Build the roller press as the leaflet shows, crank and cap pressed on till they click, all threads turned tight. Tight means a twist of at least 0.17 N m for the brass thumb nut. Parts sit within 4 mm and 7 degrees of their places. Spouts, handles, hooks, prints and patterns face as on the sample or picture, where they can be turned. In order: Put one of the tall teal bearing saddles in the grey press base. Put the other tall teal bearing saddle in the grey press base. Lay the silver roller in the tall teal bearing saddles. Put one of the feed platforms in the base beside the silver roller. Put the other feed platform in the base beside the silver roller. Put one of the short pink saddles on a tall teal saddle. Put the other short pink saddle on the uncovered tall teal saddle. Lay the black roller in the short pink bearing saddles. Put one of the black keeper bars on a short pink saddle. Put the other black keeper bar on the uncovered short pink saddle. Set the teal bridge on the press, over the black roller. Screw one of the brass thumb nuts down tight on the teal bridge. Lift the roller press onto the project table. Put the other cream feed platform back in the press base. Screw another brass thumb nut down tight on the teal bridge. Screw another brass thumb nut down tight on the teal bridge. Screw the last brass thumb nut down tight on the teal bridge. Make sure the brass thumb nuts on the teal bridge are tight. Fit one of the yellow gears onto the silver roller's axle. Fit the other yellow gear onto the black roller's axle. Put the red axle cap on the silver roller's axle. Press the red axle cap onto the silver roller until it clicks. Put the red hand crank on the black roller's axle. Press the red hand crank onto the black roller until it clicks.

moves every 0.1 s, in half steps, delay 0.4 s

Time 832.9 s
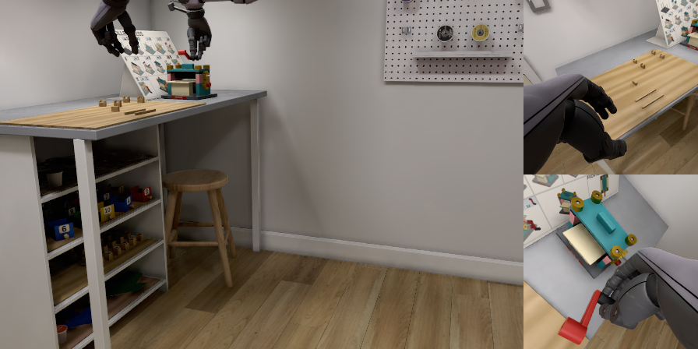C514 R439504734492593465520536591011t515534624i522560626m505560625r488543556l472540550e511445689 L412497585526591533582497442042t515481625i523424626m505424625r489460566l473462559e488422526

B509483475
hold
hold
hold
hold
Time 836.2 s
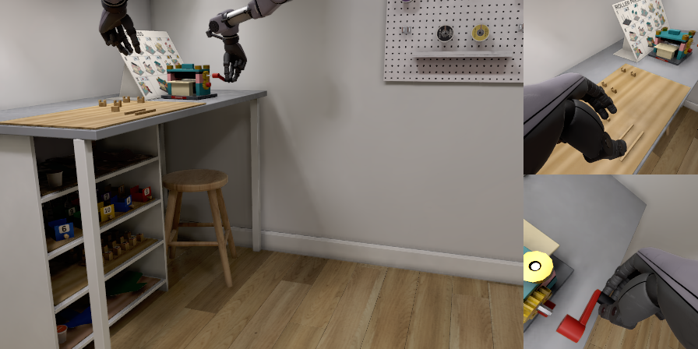C514 R465527764483593468540536584011t516533624i522560625m505559625r488543556l472540550e517449700 L407497625533591526566497425042t515481625i523424626m505424625r489460566l473462559e466421549

hold
hold
hold
hold
R498500499500502500500
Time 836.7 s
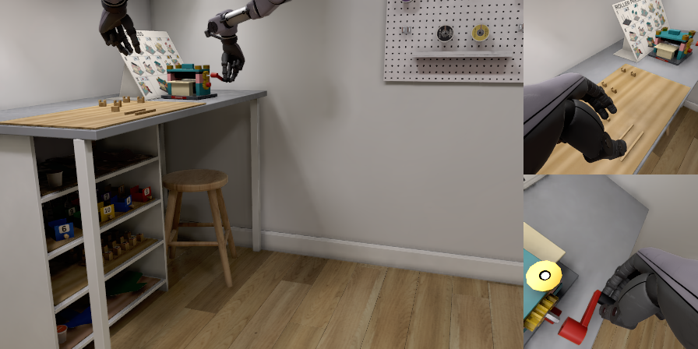C514 R463526766482594470538535586011t514534624i522560625m505560625r488543556l472540550e516450700 L407497625533591526566497425042t515481625i523424626m505424625r489460566l473462559e466421549

R497500501499504497500
R495500502499506497500
R494500504499506497500t503517495
R495500502
R495500502500502500500
R496500503
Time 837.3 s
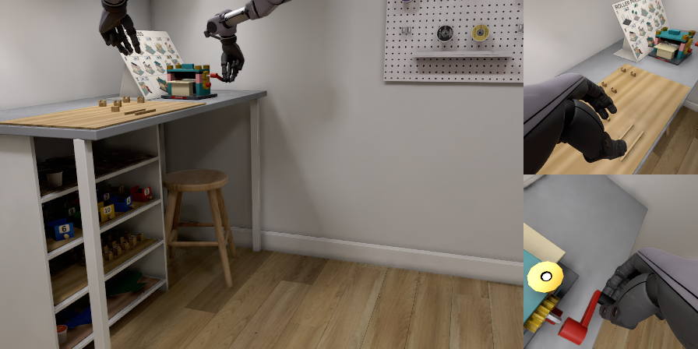C514 R463527766483594470540535585011t514534624i522559625m505560625r488543556l472540550e515450700 L407497625533591526566497425042t515481625i523424626m505424625r489460566l473462559e466421549

R496500503
hold
hold
hold
R497500501
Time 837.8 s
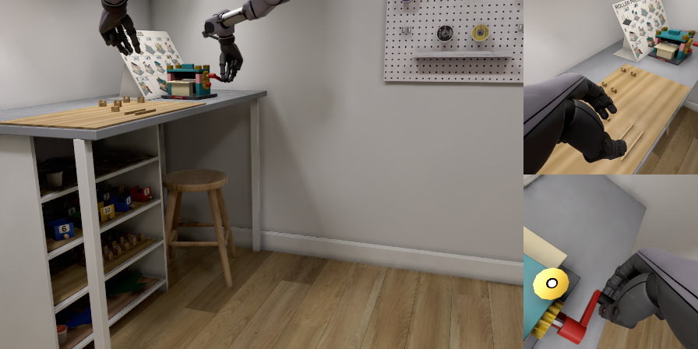C514 R461527767482594470543535584011t515533624i522559625m505560625r488543556l472540550e513450701 L407497625533591526566497425042t515481625i523424626m505424625r489460566l473462559e466421549

hold
R495500502501500498500
R494498504503500499500
R491498505503500499500
R494498504503500499500
R494498504503500499500
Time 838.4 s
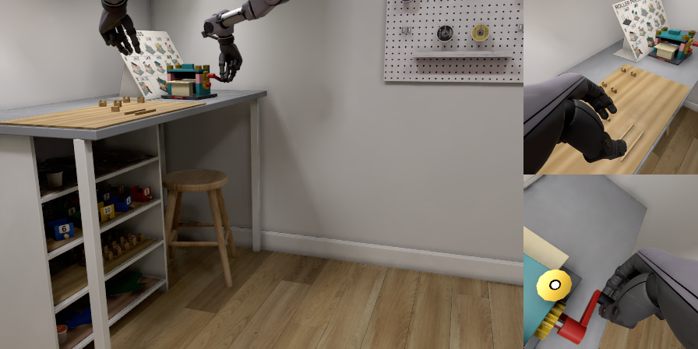C514 R461527767483594470543534584011t515533624i522559625m505560625r488543556l472540550e512450701 L407497625533591526566497425042t515481625i523424626m505424625r489460566l473462559e466421549

R496500503
R495500502501500498500
hold
hold
hold
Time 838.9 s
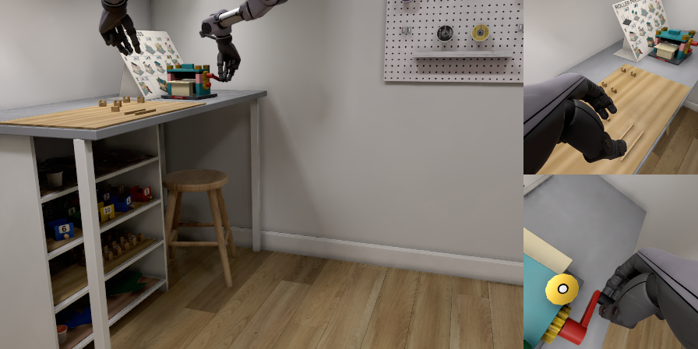C514 R459526768483595472543532584011t515533624i522559625m505560625r488543556l472540550e510451701 L407497625533591526566497425042t515481625i523424626m505424625r489460566l473462559e466421549

hold
Rt501509497i500495498m500496498
Rt501500500i500499500m500499500
Rt500499500i500501500m500501500
hold
R497500501t500499500i500501500m500501500
Ri500501500m500501500
Rt500495500i500505500m500505500
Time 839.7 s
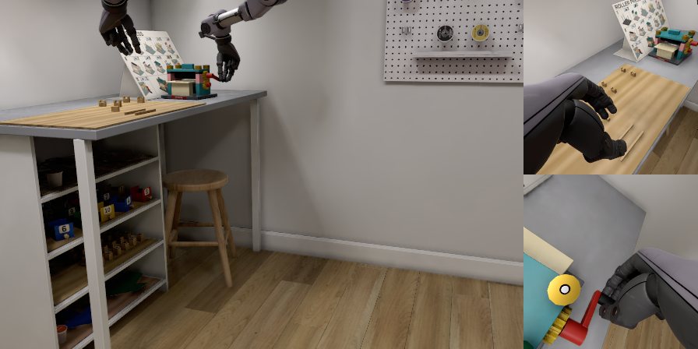C514 R459526768484595473543532584013t514533624i522560625m505560625r488543556l472540550e509451701 L407497625533591526566497425042t515481625i523424626m505424625r489460566l473462559e466421549

Rt501493500i501508500m500508500r500498505l500499504
Rt501492500i501509500m500508500r500499505l501497505
Rr500500506l501498506
Rr500499505l500499505
Rr500499505
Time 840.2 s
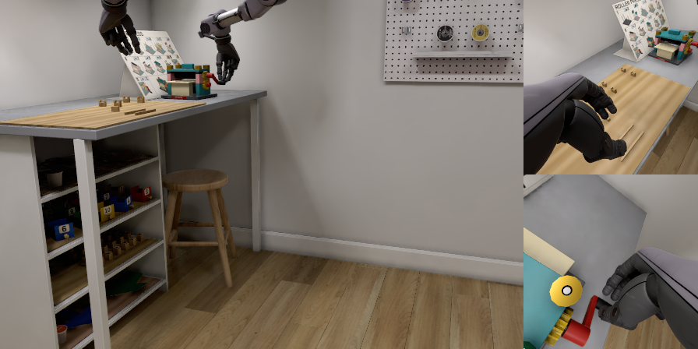C514 R458526768484595473543532585018t514530625i522563625m505563625r488543556l472540550e509451701 L407497625533591526566497425042t515481625i523424626m505424625r489460566l473462559e466421549

Rr500499503l500500502
hold
hold
hold
R503500499
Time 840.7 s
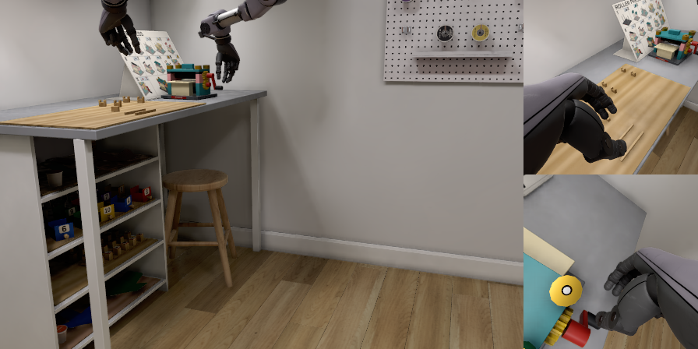C514 R458526768484595473543532584034t515522625i523572625m505571625r489540564l473537558e509451701 L407497625533591526566497425042t515481625i523424626m505424625r489460566l473462559e466421549

R505500498
R518500491
R537500480
R539488479
R521464490
R503448499
R500444500
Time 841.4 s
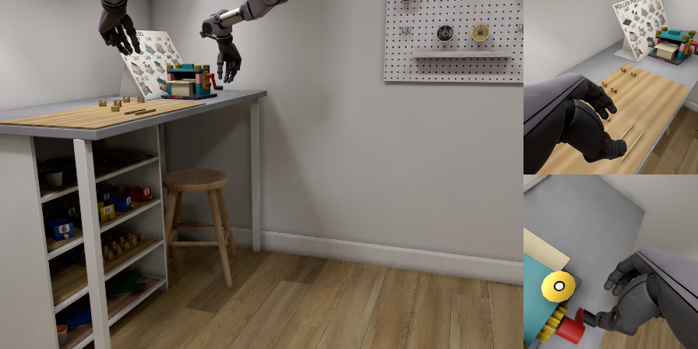C514 R461526767484595473543532584034t515522625i523572625m505571625r489540566l473537559e511451700 L406497625533591526566497425042t515481625i523424626m505424625r489460566l473462559e466421549

R503450499500500500500
R499464502
R498480499
hold
hold
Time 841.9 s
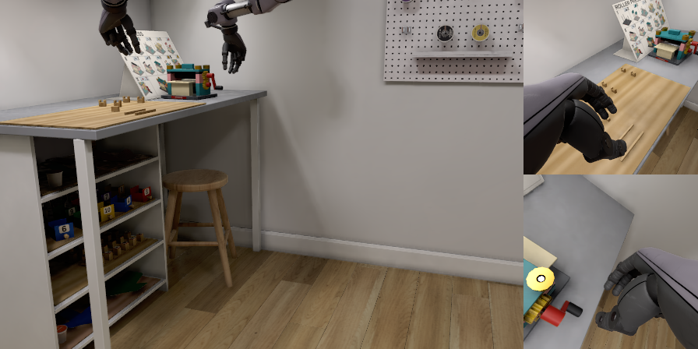C514 R466515765484595473543531585034t515522625i523572625m505571625r489540566l473537559e520448699 L407497625533591526566497425042t515481625i523424626m505424625r489460566l473462559e466421549

hold
hold
B499498498
B496489493
B492476485
B487464477
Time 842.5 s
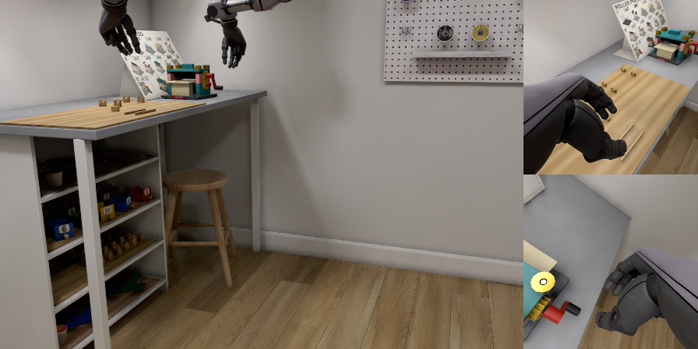C514 R465512765484595473543531585034t515522625i523572625m505571625r489540566l473537559e521448699 L407497625533591526566497425042t515481625i523424626m505424625r489460566l473462559e466421549

B483454470
B480446465
B478441461
B477439460
B478441460
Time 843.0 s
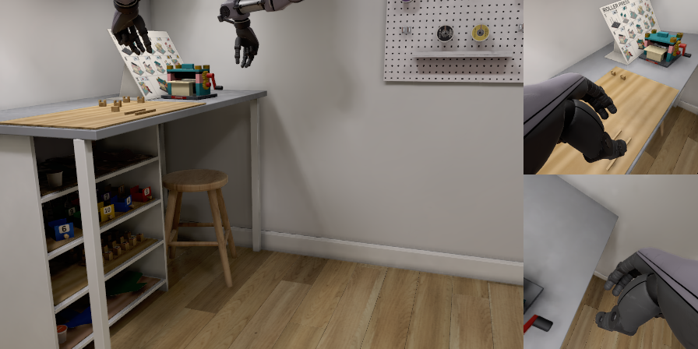C514 R481512771483595474547531582034t515522625i523572625m505571625r489540566l473537559e531448702 L415497635535591524563497422042t515481625i523424626m505424625r489460566l473462559e470421555

R500500500 B480445464
B482451468
B485459473
B489470480
B494483488
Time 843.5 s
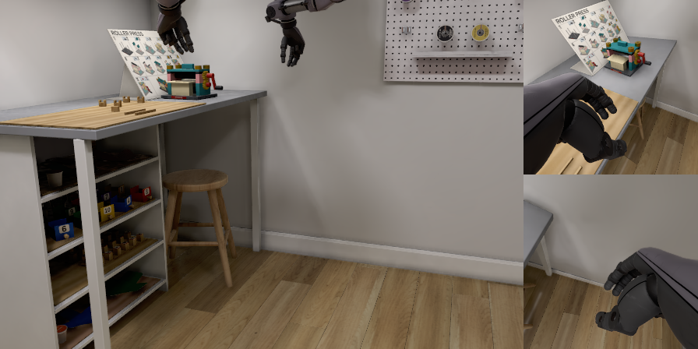C514 R528512785479595477559531575034t515522625i523572625m505571625r489540566l473537559e567448710 L444497660538591519551497414042t515481625i523424626m505424625r489460566l473462559e486422573

hold
hold
hold
hold
hold
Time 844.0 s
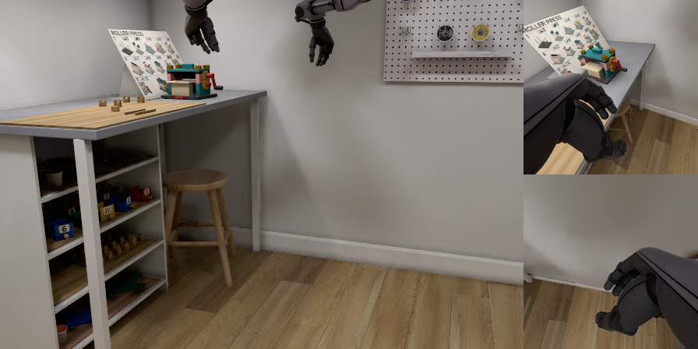C514 R554512790477595478564531570034t515522625i523572625m505571625r489540566l473537559e590448712 L460497671539591516544497410042t515481625i523424626m505424625r489460566l473462559e497422583

R479500492491510505500 L492500521501506503500t500497500i500503500m500503500
R457502483481522511500 L483500548504512506500t500495500i499505500m500505500
R429504476469536518500 L473500578506518510500t500495500i499506500m500505500
R417506466460546523500 L470502592508522511500t500498500i500501500m500501500
R405506462456552525500 L465504603509524513500t501489498i500506499m500505499r500500499l500500499
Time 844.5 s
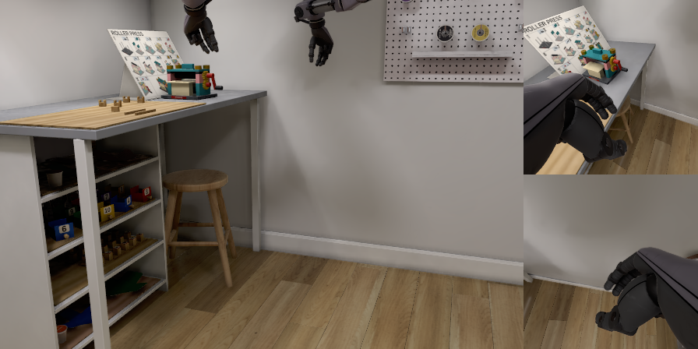C514 R553512790477595478565532569034t515522625i523572625m505571625r489540566l473537559e590448712 L459497671539591516544497410042t515481625i523425626m505425625r489460566l473462559e496421583

R404508459456552525500 L462504604509524513500t500498500i500502500m500501500r500500501l500501500
R403508457455552527500 L464504605509524513500t500494498i500504499m500503499r500501500l500501500
R405508458455550527500 L466504601509524513500t500503500i500499500m500500501r500500501l500500501
R406510456455550524500 L466504601509524513500
R404510455456550525500 L463504602509524513500t500504501
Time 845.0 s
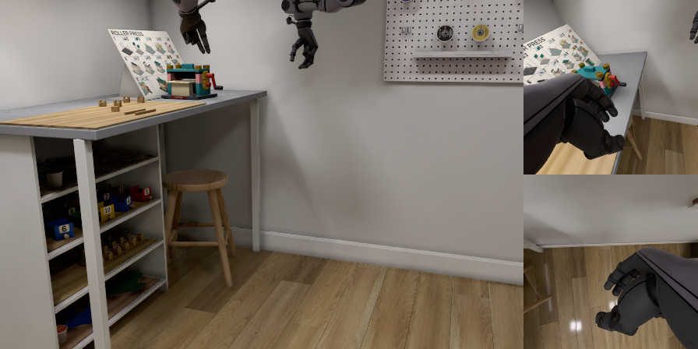C514 R531512781449578464575561526034t515522625i523572625m505571625r489540566l473537559e577451718 L451498694533593515526507404025t515472624i522432625m505431625r489460565l473462559e495438602

R402510454455552527500 L463504602509526513500
R404508455455552527500 L466504601509526513500
R403508452455552527500 L465504603509524513500
R401510451456552525500 L466504601509524513500
R402510450456552525500 L464506600509524513500
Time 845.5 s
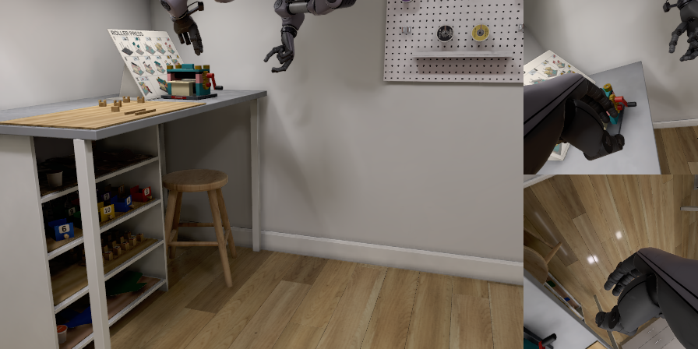C514 R504514769418549470557575466034t515522625i523572625m505571625r489540566l473537559e568453721 L441499722524596517502517401027t515474624i522432625m505432626r489460566l473463560e486451632

R401508451456552525500 L464504600509524513500
R410510456459548524500 L467504593509522513500
R426514461465542521500 L472504584508520511500
R456522476479526512500 L475504568506516510500
R481530488 L482502556505512507500
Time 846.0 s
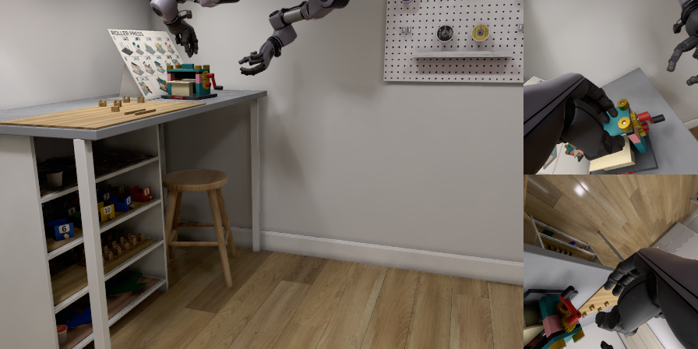C514 R477515757402520501512559420034t515522625i523572625m505571625r489540566l473537559e561453715 L431501750517597519476523406028t515475624i522432625m505432626r489460566l473463560e472452659

R496528500 L488502539504508506500
R500522500 L492502525503504504500
L497502510502502501500
R503504499
hold
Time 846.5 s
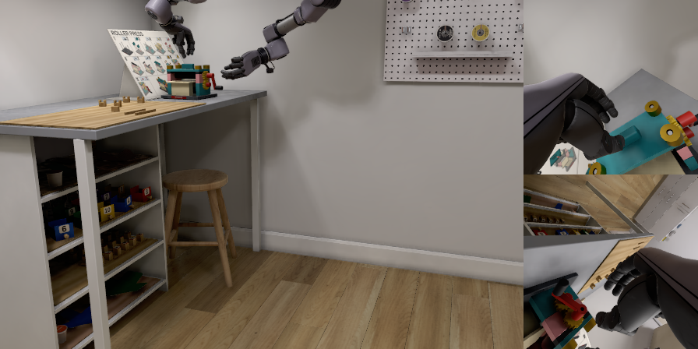C514 R464520751403511522485541410034t515522625i523572625m505571625r489540566l473537559e554453710 L424502769512597523459526412028t515475624i522432625m505432626r489460566l473463560e459445679

hold
hold
hold
L498500499
hold
hold
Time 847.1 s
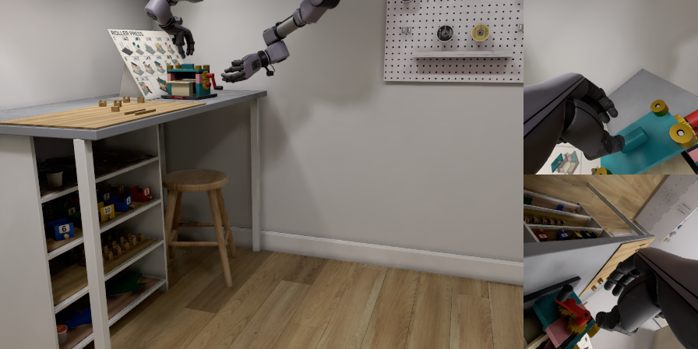C514 R464522751403511521485541410034t515522625i523572625m505571625r489540566l473537559e553453712 L423502771512596523458526413028t515475624i522432625m505432626r489460566l473463560e457443682

hold
Rt504502500i500504500m500501500
Rt527514498i502523499m500514503r500499507l500500502
Rt547535486i505545492m500541502r500508533l500500515
Rt546553469i506554481m500558492r497549553l496524541
Rt519561457i505541478m500558478r492593531l486568535
Rt493548464i503522484m500535481r492589498l483582506
Ri501510491m500515489
Rt494506496i500500501m500502498
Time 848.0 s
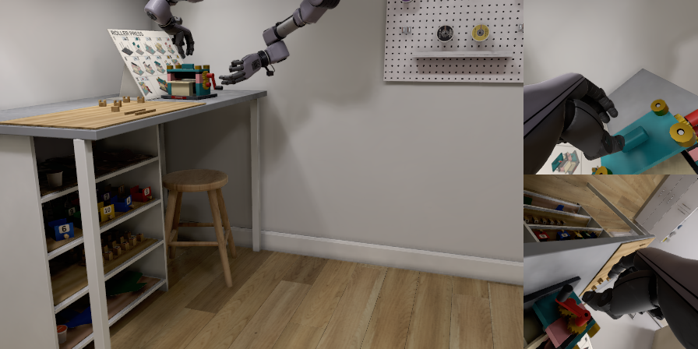C514 R464522751403511521485541410044t555544618i526607622m505601629r489542590l473536570e553453712 L423502771512597523458526413028t515475624i522432625m505432626r489460566l473463560e456443682

Rt498493506i497478517m500478513r501495504l499503497
Rt493479512i494445527m500431514r504455518l504481513
Rt482467511i492424519m500406480r508413498l513438512
Rt470458501i494437505m500428453r507416460l516424484
Rt472465495i497465497m500469456r503452451l511445460
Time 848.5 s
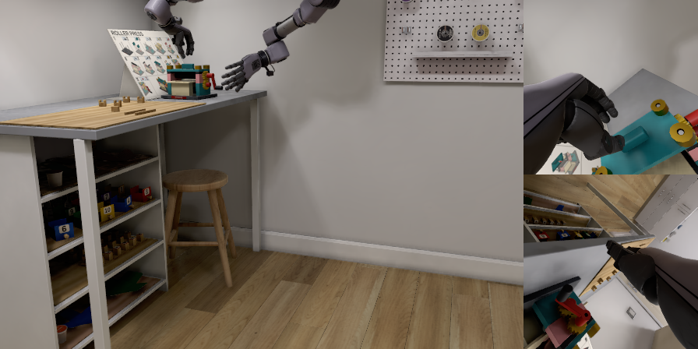C514 R464522751403511521485541410026t560600577i530638604m505645609r481639603l456621587e553453712 L423502771512597523458526413028t515475624i522432625m505432626r489460566l473463560e456443682

Rt481477495l504479463
Rt492492496i500496499m500499494
Rt496497498i500496499r500500494
R494500504t498498498i500496499r500501495l500500498 L499504502
R485500508t498498498 L499508502
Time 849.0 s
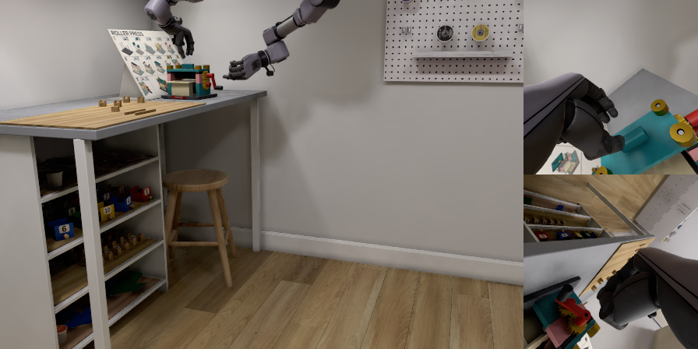C514 R464522751403511521485541410000t528550585i521553626m505544578r489540574l473539570e553453712 L423502771512596523458526413028t515475624i522432625m505432626r489460566l473463560e456444682

R471500513 L500510500
R463500517 L501514498
R460498518 L501518498
R468498515 L499518502
R479500510 L500520500499500502500
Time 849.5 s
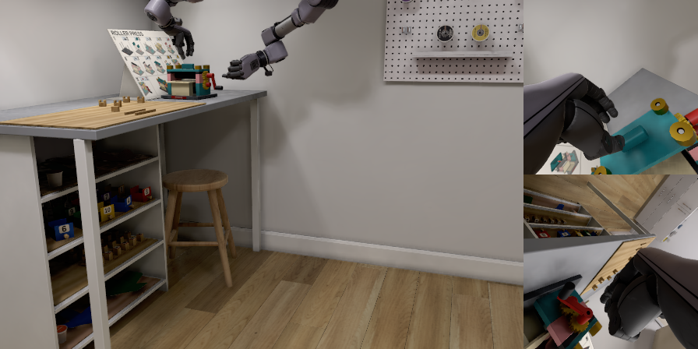C514 R462522752403511521485541410000t521544581i520548625m505543575r489540566l473537560e552453713 L423503771512596524458526413028t515475624i522432625m505432626r489460566l473463560e456443682

R488502507500500500500 L500520500
R491500505 L500518500
R494500504 L500516500
L500514500
L500512500
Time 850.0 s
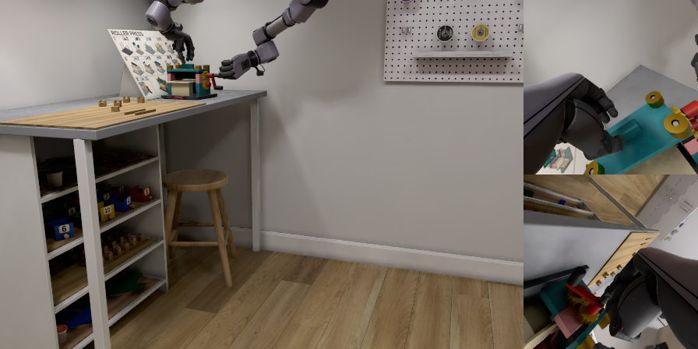C514 R454522756403511521485541410000t521544580i520547625m505543575r489540566l473537560e544452719 L423508771511597523458526413028t515475624i522432625m505432626r489460566l473463560e455443683

L498508499t500496500i500502500m500505499
L500504500t500495500i500504500m500506499
Ri500499500 L499502502t500495500m500506500
Lt500496500i500504500m500505500
Lt500501500i500504500m500505500
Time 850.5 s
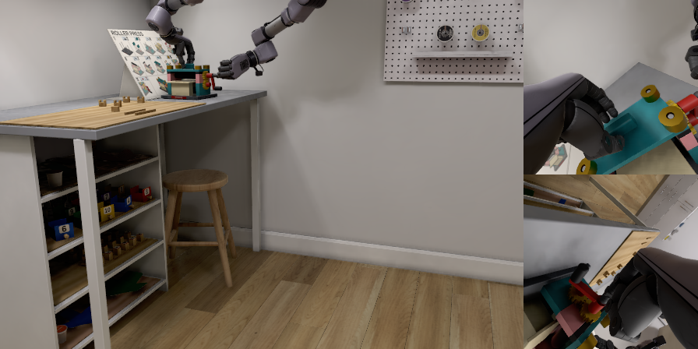C514 R453522757403511521485541410000t521544580i520548625m505543575r489540566l473537560e543452720 L423512771511597523458525413028t515475624i522432625m505432626r489460566l473463560e454442684

Li500504500m500505500
Li500504500m500500499
Li500504500m500499499
Li500504500
Lt500493499i500503499m500504499l500500499
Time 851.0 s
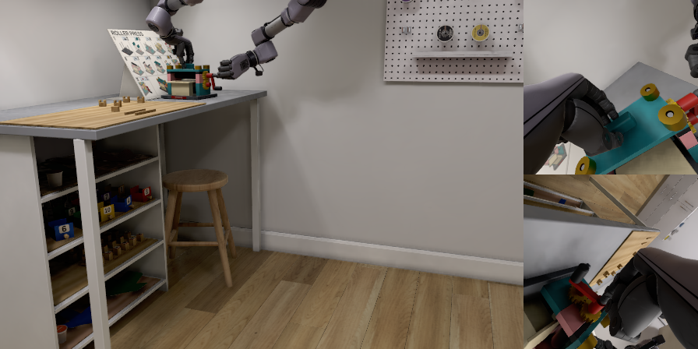C514 R453522757403511521485541410000t521544580i520547625m505543575r489540566l473537560e543452720 L423512771511597523458525413016t515470624i522438625m505440626r489460566l473463560e453442684

Lt502477493i499510496m500511496r500500497l500500498
L501504498t504464484i499517492m500517492l500500497
Ri500499500 L502508496t505462481i498520491m500519490r500500497
L503512495t505462481i498521491m500520490r500500497l500500498
L504516493i498521490m500520489r500500497l500500498
L504520491r500500497l500500498
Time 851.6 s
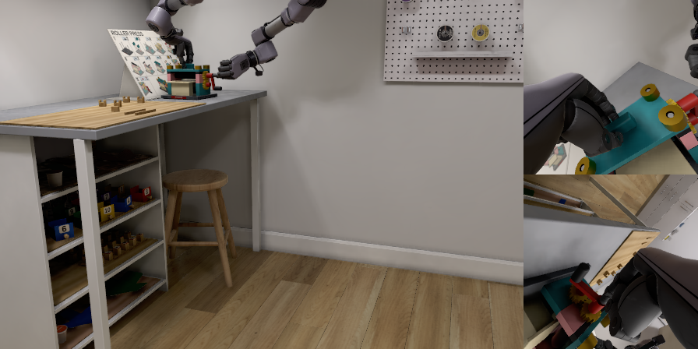C514 R453522757403511521485541410000t521544580i520547624m505543575r489540566l473537560e543452720 L423512771511597523458525413013t515469624i521441625m505441625r489460566l473462559e453442684

Ri500501500 Li498522490m500521489r500500497l500500498
Li498521491m500520490l500499498
Ri500502501 Lr500499497l500499498
hold
R497500501 L506520492m500521489l500499498
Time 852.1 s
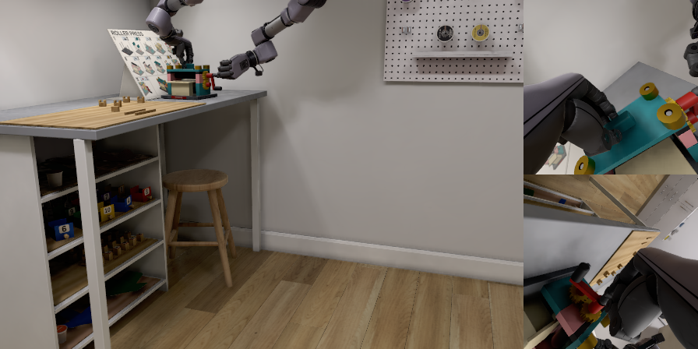C514 R453522757403511521485541410000t521544580i520546624m505543575r489540566l473537560e543451720 L423513771511597524458526413010t515466623i521441625m505441625r489460560l473462555e453442684

R492498503i500502501 L506524492r500499499
R488496505 L507526490
R483496507i500503501 L508530488
R483496507 L509532487
R483494507501500503500 L512534486
R483494507i500502501
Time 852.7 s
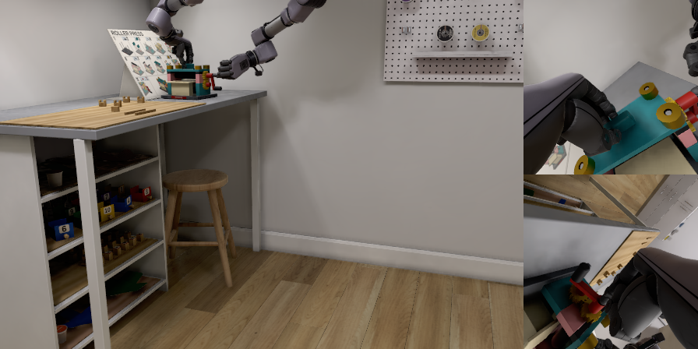C514 R452522757403511521485541410000t521544580i520546624m505543575r489540566l473537560e543451720 L423513771510597524458526413010t515466623i522441625m505441625r488458556l472461552e453442683

R484494505 L514534485
R484494505i500502501 L515534483
hold
hold
R504496496
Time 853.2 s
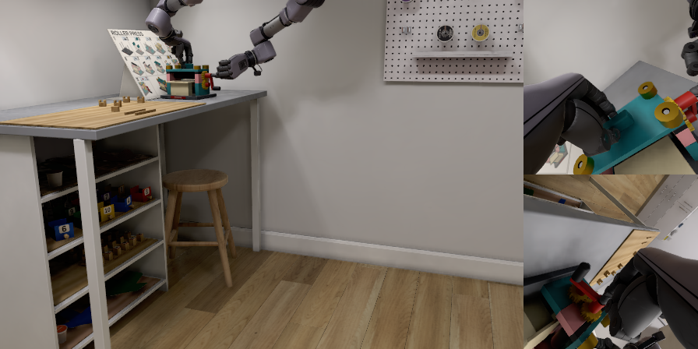C514 R451522757403511521486541410000t521544580i520547624m505543575r489540566l473537560e542451722 L422513771510597524458526413010t514464622i522439626m505439626r488458556l472461551e453442684

R525498486 L514534485
R545504476
R556506472i500499500 Lt505474489i499518493m500518492r500499500l500499500
R543502477 Lt501491497i499506498m500506498r500499500
R529500483i500498499 L512530486t500501500i500501500m500501500r500501500l500501500
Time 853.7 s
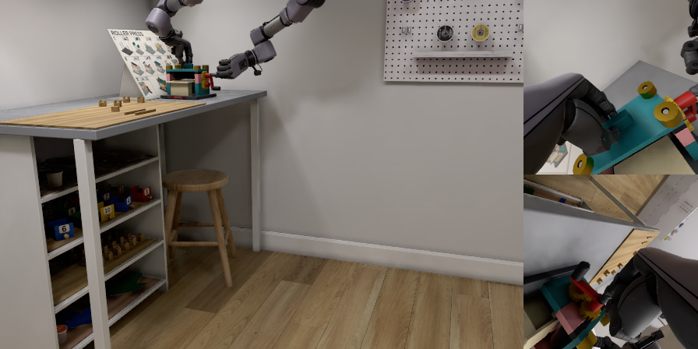C514 R452521757403510521485541410000t521544580i521549625m505543575r489540566l473537560e542451721 L422513771510597524458526413010t513464622i522439626m505439626r488458556l472461551e453442683

L511526487i500501500m500501500r500501500l500501500
R509502495 L512518490t501504501i500502499m500502498
L512516493t501505502i500502499m500502498
L512514493t501507502i500500499m500500498
R503500499 Lt502514504i500496499m500497499r500501503l500501502
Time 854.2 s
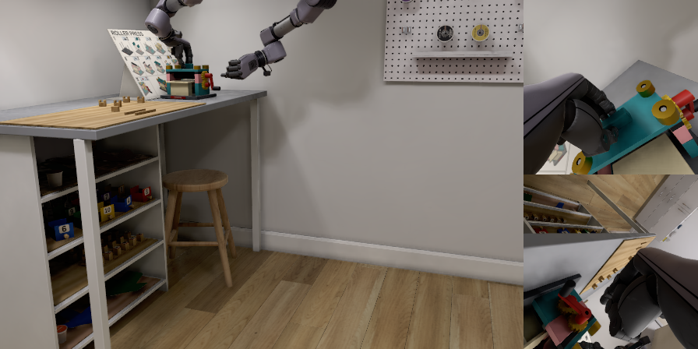C514 R462521752403510521485541410000t521544580i520545624m505543575r489540566l473537560e551453714 L422514770510597524458526413011t513461620i522435627m505435627r488458556l472461551e453442683

L511508492t504521504i501493498m500493498r500501505l500501505
L509490491t505528505i501490499m500491499r500500506l500501505
L509472487t505529504i501494500m500494500r500501506l500501505
Ri500502501 L513462469498494495500t503523502r500501505
L520460445495486491500t500503500i500501500l500500502
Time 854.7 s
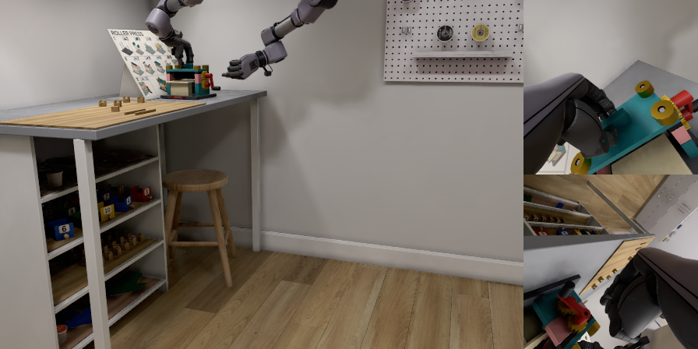C514 R462521752403510521485541410000t521544580i520545624m505543575r489540566l473537560e552453713 L422514770510597524458526413016t512463620i522432626m505432626r488459558l473462553e453442683

L529474418492480489500t498491500i500501500m500501500
L533486405493476488500t498488500l500500501
L535492401491476487500
L534492399491476487500
L534490399492476485500
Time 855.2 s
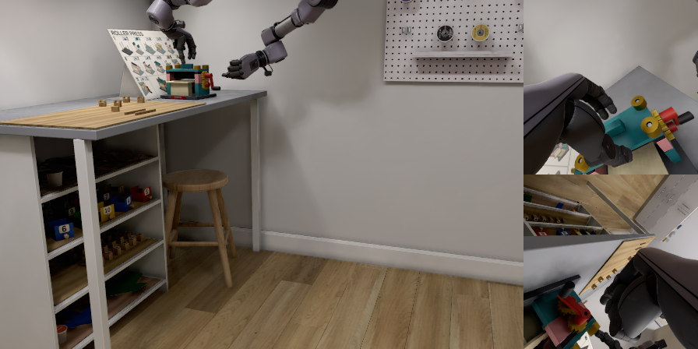C514 R462521752403510521485541410000t521544580i520546624m505543575r489540566l473537560e552453714 L426505761513597522465525410051t517491625i523425625m505425625r489460565l473463559e461447675

L535490397492474485500
L535492401491476487500
L535492401491476487500
L533492402491476487500
L534492399491476487500
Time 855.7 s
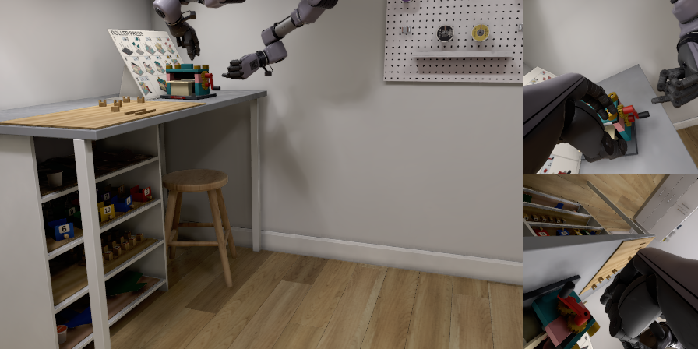C514 R462521752403510521485541410000t521544580i520547624m505543575r489540566l473537560e552453714 L436502734520596518489521403041t516481625i523425625m505426625r489460566l473463559e477453649

L534492399491476487500
L533492401491476487500
L533492401491476487500
L535492401491476487500
L532492409493478488500
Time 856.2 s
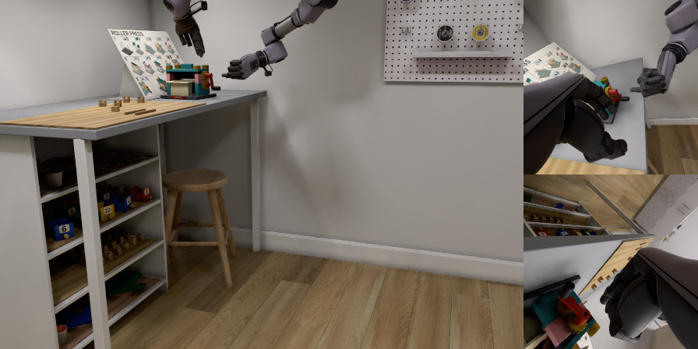C514 R462521752403510521485541410000t521544580i520547624m505543575r489540566l473537560e552453714 L446500708528595516513513402041t516481625i523425625m505426625r489460566l473463559e489449623

L529494418493480488500
L522496433494484490500
L518498446495488493500
L513500464497490496500
L510502476497494496500
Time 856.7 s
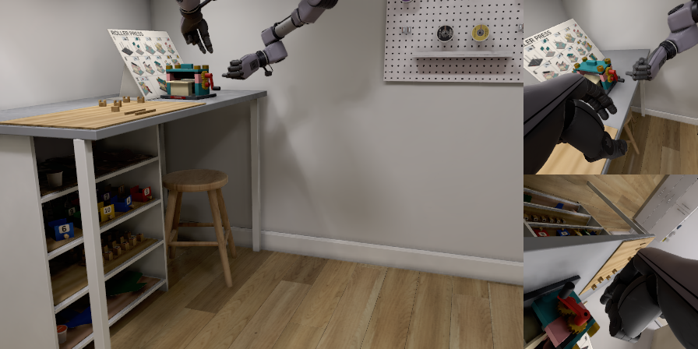C514 R462521752403510521485541410000t521544580i520547624m505543575r489540566l473537560e552453714 L455497682535592516535503407041t516481625i523425625m505426625r489460566l473463559e496433595

hold
L500500496500500500500
L500500500
hold
R500502500
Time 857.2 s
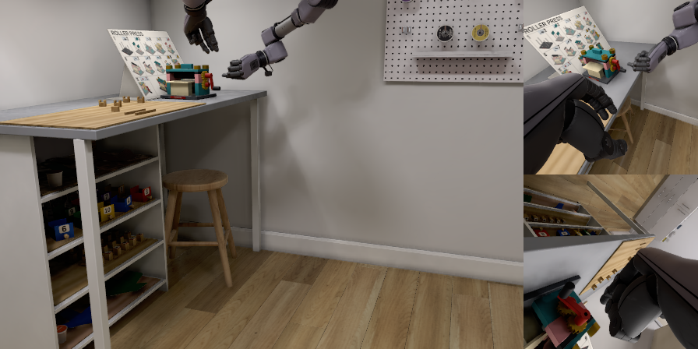C514 R462521752403510521485541410000t521544580i520547624m505543575r489540566l473537560e552453714 L459497671539591516544497410041t516481625i523425625m505426625r489460566l473463559e496421583

R500508504496506498500
R501514512491514496500
R503524517486520493500
R503532521481526493500
R500534522479530492500
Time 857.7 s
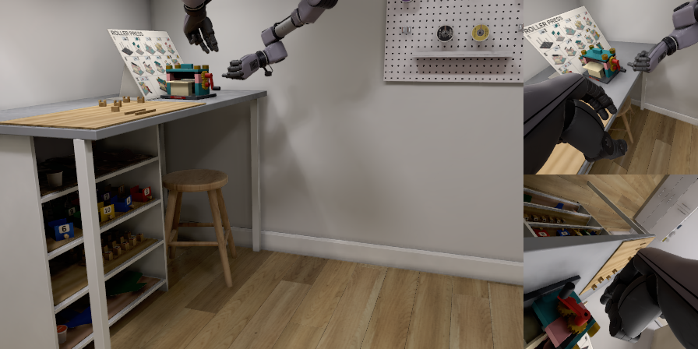C514 R462522752403511521485541410000t521544580i520547624m505543575r489540566l473537560e552453714 L459497671539591516544497410041t516481625i523425625m505426625r489460566l473463559e496421582

R497530523481528493500
R485520522487520494500
R476512522493510496500
R474506512
R479504505
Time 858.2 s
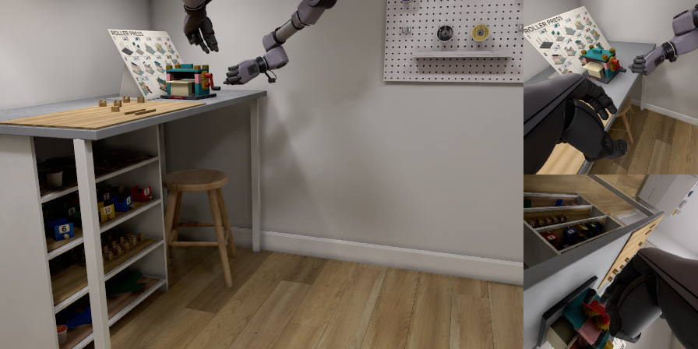C514 R463529758411521539467528410000t521544580i520547624m505543575r489540566l473537560e551453716 L459497671539591516544497410041t516481625i523425625m505426625r489460566l473463559e496421582

R487506496
R491508491
R494506490
R495504491
R497504492
